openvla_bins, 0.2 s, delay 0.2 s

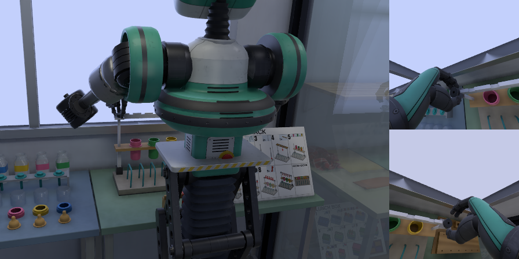R -28 -103 1649, -6 95 31, -1 -31 95, 38, tips 14 20 124, 24 73 126, 7 73 125, -9 40 66, -21 39 60. L -311 -64 1558, -6 95 31, 63 27 -72, 20, tips 15 -29 124, 23 -62 125, 6 -66 125, -10 -40 62, -21 -39 56. Base. Camera 724, 6 -95 -31

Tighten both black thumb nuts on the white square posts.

128 128 128 128 128 128 101 128 128 128 128 128 128 128 128 128 128 128 128 128 128 128 127 128 128 126 171 142 11 128 129 129 128 128 128 128 127 128 128 127 127 128 128 127 128 128 128
